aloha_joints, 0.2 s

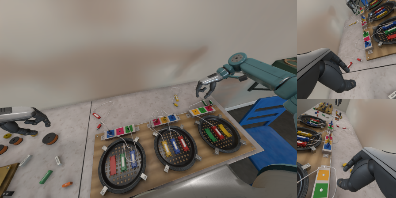R joints 70 70 -63 69 122 -84 -62, 460 -428 110, -26 15 -95, 48 88 1, 14, tips 15 27 124, 15 67 126, 6 44 74. L joints 102 84 -93 112 111 -58 -37, 438 329 169, 0 0 -100, -50 86 0, 14, tips 15 -26 124, 15 -67 126, 6 -44 74. Torso joints 263. Base. Head -16 48. Camera 162 -22 524, 64 -18 -74, -27 -96 0
[1.773, 1.458, -1.630, 1.963, 1.945, -1.006, -0.654, 0.14, 0.015, -0.026, 0.124, 0.015, -0.067, 0.126, 0.006, -0.044, 0.074, 1.224, 1.215, -1.108, 1.204, 2.132, -1.457, -1.088, 0.14, 0.015, 0.027, 0.124, 0.015, 0.067, 0.126, 0.006, 0.044, 0.074, 0.263, 0.000, 0.000, 0.000, -0.277, 0.836]

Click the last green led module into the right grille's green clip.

[1.773, 1.458, -1.631, 1.962, 1.945, -1.006, -0.654, 0.14, 0.015, -0.027, 0.124, 0.016, -0.067, 0.125, 0.006, -0.044, 0.074, 1.240, 1.161, -1.088, 1.015, 2.070, -1.546, -1.352, 0.14, 0.015, 0.027, 0.124, 0.015, 0.067, 0.125, 0.006, 0.044, 0.073, 0.263, 0.000, 0.000, 0.000, -0.274, 0.836]
